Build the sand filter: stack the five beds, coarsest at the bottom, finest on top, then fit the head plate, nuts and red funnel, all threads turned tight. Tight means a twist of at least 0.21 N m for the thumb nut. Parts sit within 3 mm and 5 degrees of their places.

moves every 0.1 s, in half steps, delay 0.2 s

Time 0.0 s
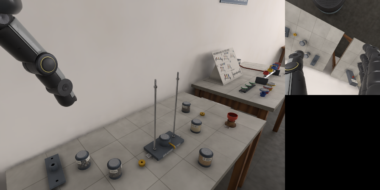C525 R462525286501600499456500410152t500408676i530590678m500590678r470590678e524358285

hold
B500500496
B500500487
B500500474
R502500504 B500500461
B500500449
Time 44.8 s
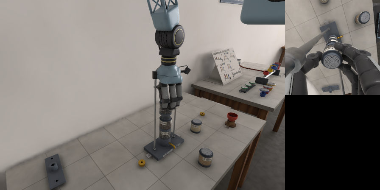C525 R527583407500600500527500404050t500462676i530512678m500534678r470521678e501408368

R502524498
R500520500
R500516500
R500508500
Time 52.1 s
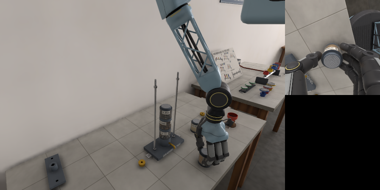C525 R568630379500600500527500404054t500459676i530526678m500537679r470528678e515458391

Ri500494500r500495500
Ri500494500r500495500
Ri500494500r500495500
Ri500494500r500499500
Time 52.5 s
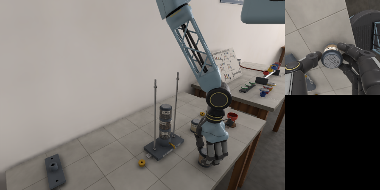C525 R568630379500600500527500404054t500459676i530519678m500537679r470523678e515458391

Rt500505499i500498499m500497499r500498499
Rt500513497i500496497m500493498r500495498
Rt500521495i500493496m500490498r500491497
R502488500t500521495i500491496m500490498r500490497
R502464500t500520495i500490497m500489498
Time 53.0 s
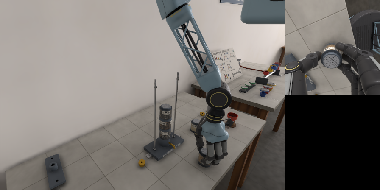C525 R568630379500600500527500404052t500459676i530516678m500535678r470521678e515458391

R498432502m500488498r500489497e506428502
R494402501t500514497i500493498m500491499r500492498
R488386503t500515496i500492497m500490498r500492497e499380486
R477382506t500517496i500491497m500489498r500491497e494376473
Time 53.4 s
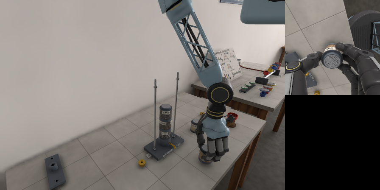C525 R568624379500600500527500404050t500462676i530516678m500535678r470520678e515452391

R465384509t500519495i500490496m500488497r500489496e478378456
R453384514e452386430
R445388515e433396410
R438390519e432404398
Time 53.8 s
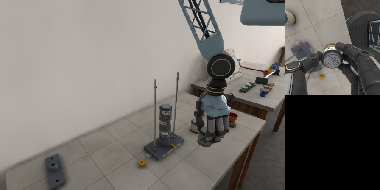C525 R563600381500600501527501404050t500462676i530516678m500535678r470520678e513427386

R436394525e446408399
R431404536e484402422
R423418552e514406447
R420440572e513436463
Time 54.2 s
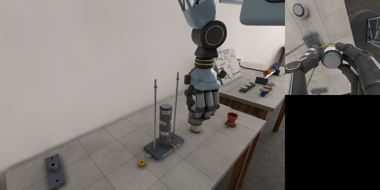C525 R553581384500600500528500404050t500462676i530515678m500535678r470520678e500406367

R419464580e491478469
R427488576e472514480
R443508563e470532494
R466524541
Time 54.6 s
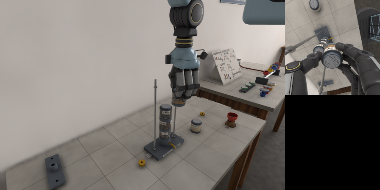C525 R536565398500600500528500404050t500462676i530515678m500535678r470520678e501393357

R484526521
R496516506
hold
hold
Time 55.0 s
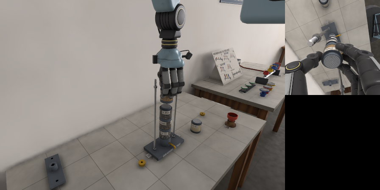C525 R527569407500600500528500404050t500462676i530515678m500535678r470520678e496399357

R502500500
hold
hold
R500506498498500500500
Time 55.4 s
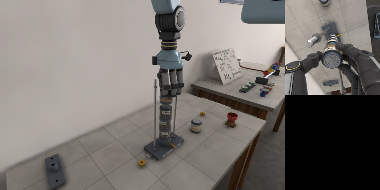C525 R527569407500600500528500404050t500462676i530515678m500535678r470520678e496400358

R502516498
R502524498498500500500
R502526500498500500500
R500522500
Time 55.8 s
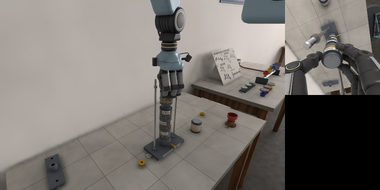C525 R527571407500600499528499404050t500462676i530515678m500535678r470520678e496401358

R500518498
R500510498
hold
hold
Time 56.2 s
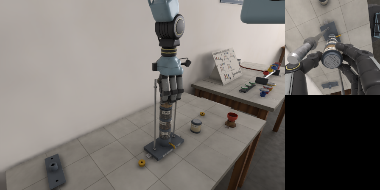C525 R527576407500600498528498404050t500462676i530515678m500535678r470520678e495405361

hold
R500502500t500517496i500492498m500489498r500491497
Rt500508499i500497499m500495499r500496499
Rt500499500i500501500m500500501r500501500
Rm500501500
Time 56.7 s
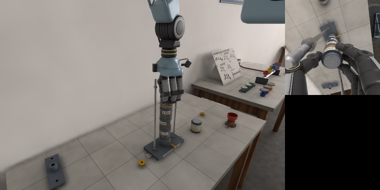C525 R527576407500600499528499404050t500461676i530516678m500535678r470520678e495406361

Rt500499500r500501500
Ri500501500m500501500r500501500
Rt500498500i500502500m500502500r500502500
Rt500494500i500508500m500506500r500507500
Rt500490500i500516500m500509500r500516500
Rt500488500i500523499m500511499r500522499
Rt500492500i500520500m500507500r500518500
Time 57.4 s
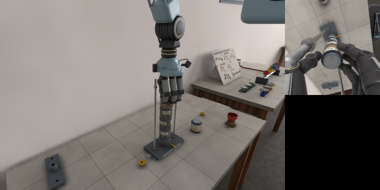C525 R527577407500600499528499404060t500457676i530520678m500540678r470525678e495406361

Rt500496500i500515500m500503500r500510500
Rt500501500m500499500
Rm500498500
R500498500t500503500i500501500m500497500
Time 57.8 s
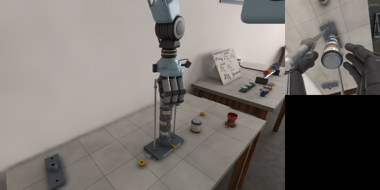C525 R527577407500600499528499404076t500448676i530543678m500548678r470544678e495406361

R500482500t500503500
R500460500t500503500
R504438494t500503500
R511428487
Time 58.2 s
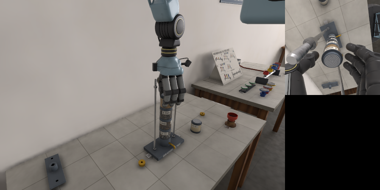C525 R527574407500600499528499404072t500451676i530544678m500545678r470544678e495405361

R527438470
R542462451
R564486433
R580500426e548472526
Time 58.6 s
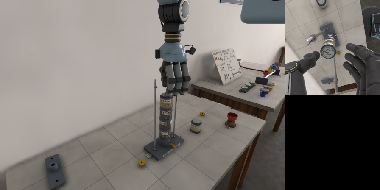C525 R531562403500600499528499404069t500453676i530544678m500545678r470544678e498394355

R589512437e545492540
R585522463500500500500e534514547
R578536500e525540558
R573548534e524560568
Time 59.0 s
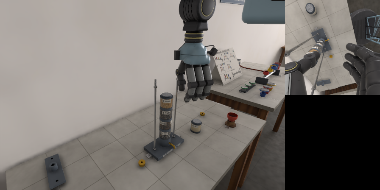C525 R547562390500600499528499404069t500453676i530544678m500545678r470544678e506387359

R569558564e528574575
R563566582
R554568595
R544570600
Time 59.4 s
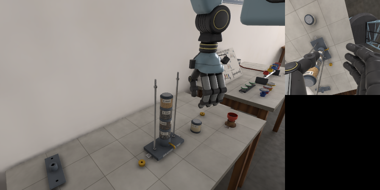C525 R559571395500600499528499404069t500453676i530544678m500545678r470544678e512398372

R538570603
R532570603
R526578596
R521590586504500500500
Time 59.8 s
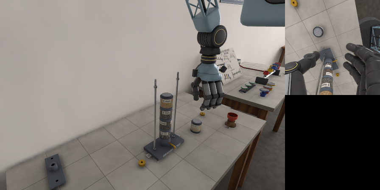C525 R569585415500600498528498404069t500453676i530544678m500545678r470544678e519416386

R515596563
R509594541
R504576520
R499556508
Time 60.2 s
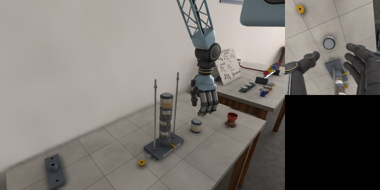C525 R574603432500600498528499404069t500453676i530544678m500545678r470544678e524436395

R498530504
hold
hold
hold
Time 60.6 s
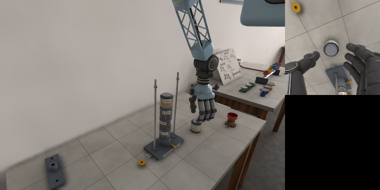C525 R575615435500600499528499404069t500453676i530544678m500545678r470544678e526448397

R500520502
R498540504
R498558504
R498560504
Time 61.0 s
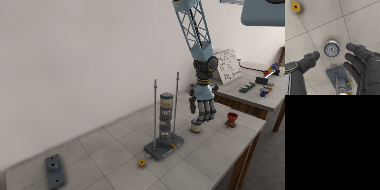C525 R575618435500600500528500404069t500453676i530544678m500545678r470544678e527448398

R500552500
R502538500
R502520500
hold
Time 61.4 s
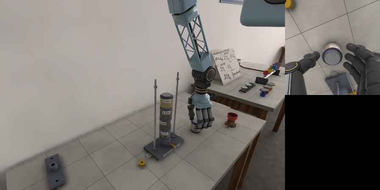C525 R574629436500600499528500404069t500453676i530544678m500545678r470544678e528459398

hold
hold
Rt500504500i500497500m500496500r500496500
Rt500505500i500495500m500495500r500495500
Rt500505500m500495500r500495500
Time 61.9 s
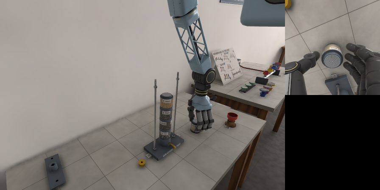C525 R575630436500600500528500404069t500453676i530544678m500545678r470544678e529461399

Rt500505500i500495500m500495500r500495500
Rt500505500i500495500m500495500r500495500
Rt500505500i500495500m500494500r500495500
Rt500505500i500495500m500494500r500494500
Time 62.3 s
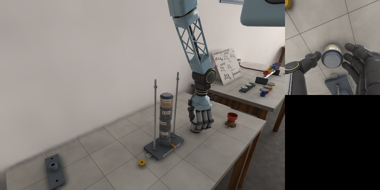C525 R575630436500600500528500404060t500457676i530540678m500540678r470539678e529461399

Rt500501500i500495500m500499500r500494500
Ri500495500r500494500
Ri500495500r500494500
Ri500495500r500494500
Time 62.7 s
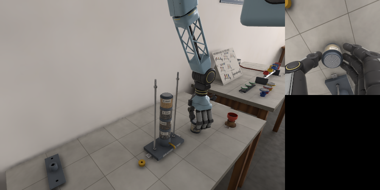C525 R575630436500600500528500404053t500460676i530534678m500537679r470533678e529461399

Ri500495500r500494500
Ri500495500r500494500
Ri500495500r500494499
Ri500495500r500494499
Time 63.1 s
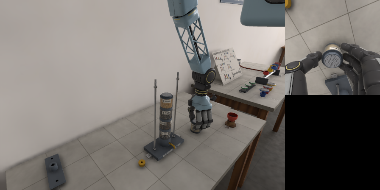C525 R575630436500600500528500404054t500460676i530529678m500537679r470527678e529461399

Ri500495500r500498500
Ri500495500r500501500
Ri500495500r500501500
Ri500495500
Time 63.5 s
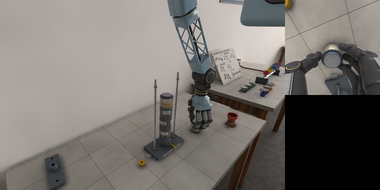C525 R575630436500600500528500404054t500460676i530523678m500537679r470522678e529461399

Ri500495500
Rt500502500i500500499r500499500
Rt500509498i500498499m500495499r500496499
Rt500517496i500494497m500491498r500492497
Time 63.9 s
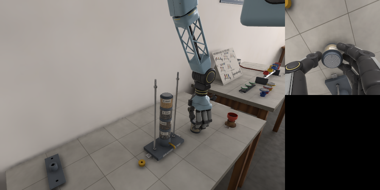C525 R575630436500600500528500404054t500460676i530518678m500537679r470523678e529461399

Rt500521494i500490496m500488497r500490496
R500486500r500490497
R500462500m500487497r500490497
R498428496i500491497
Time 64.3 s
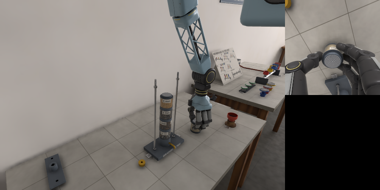C525 R575631436500600500528500404050t500463676i530517677m500536678r470521677e529461399

R499394490
R496378474
R494378449
R488388425
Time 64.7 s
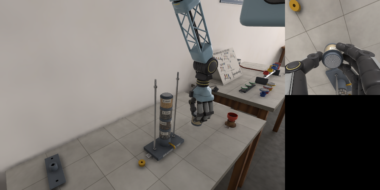C525 R574614435500600500528500404050t500463675i530517677m500536678r470521678e527449398

R483396410
R476404404e468396451
R468406405e465400443
R459404410
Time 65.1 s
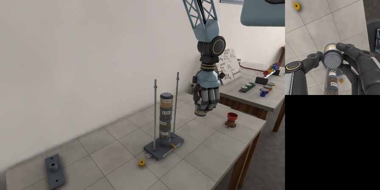C525 R572594422500600501528501404050t500463675i530517677m500536678r470521678e522425391

R451402414
R443404419
R432404426
R422410443
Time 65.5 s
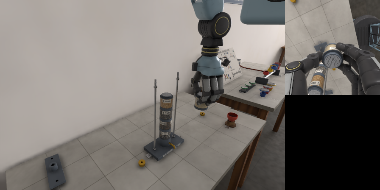C525 R564575404500600501528501404050t500463675i530517677m500536678r470521678e516403378

R417420463
R412438497
R405456536
R409476563
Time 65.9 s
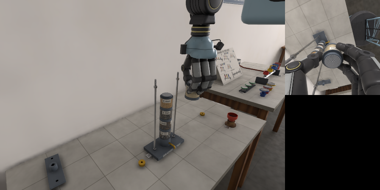C525 R547555391500600500528500404050t500463675i530517677m500536678r470521678e511383359

R422496572
R445512562
R469526540
R486526519
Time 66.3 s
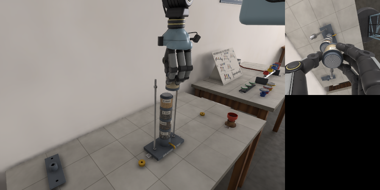C525 R532551402500600500528500404050t500463675i530517677m500536678r470521678e501383349

hold
hold
hold
hold
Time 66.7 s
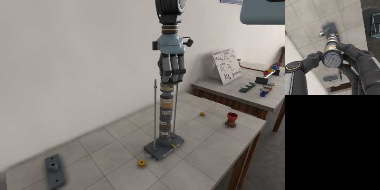C525 R527556407500600500528499404050t500463675i530517677m500536678r470521678e498389351

R500510500
R500520500498500500500
R500526500e491526513
R502524502e495524514
